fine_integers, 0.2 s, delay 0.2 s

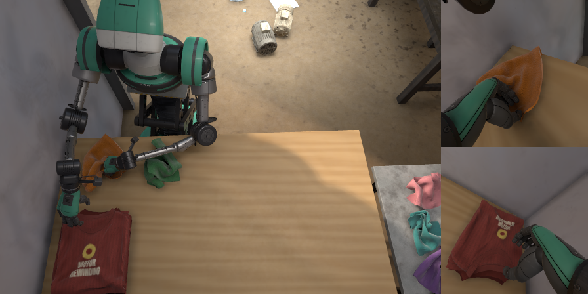R 662 -129 1002, 2 0 -100, 100 -9 2, 57, tips 15 11 124, 21 83 126, 4 83 125, -13 83 122, -27 86 110. L 414 -114 816, 1 -1 -100, 11 99 -1, 16, tips 15 -32 124, 21 -62 125, 4 -64 125, -12 -63 122, -28 -65 110. Base. Camera 838 407 2176, -40 -5 -92, -13 99 0
66177,-12889,100165,23169,21073,236,5728,1477,1067,12450,2106,8309,12553,395,8281,12541,-1281,8336,12171,-2744,8572,10957,41446,-11425,81615,1767,31288,-127,1625,1484,-3181,12398,2061,-6235,12462,402,-6376,12461,-1249,-6312,12162,-2797,-6506,10953,0,0,0

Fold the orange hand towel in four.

66246,-12911,100117,23174,21078,231,5743,1482,1040,12449,2100,8252,12545,399,8274,12537,-1279,8336,12170,-2736,8483,10958,41424,-11751,81264,1772,31321,-71,0,1850,-6166,11233,2028,-4822,11967,405,-5642,12203,-1248,-5971,12159,-2794,-6162,10952,19,-9,-1
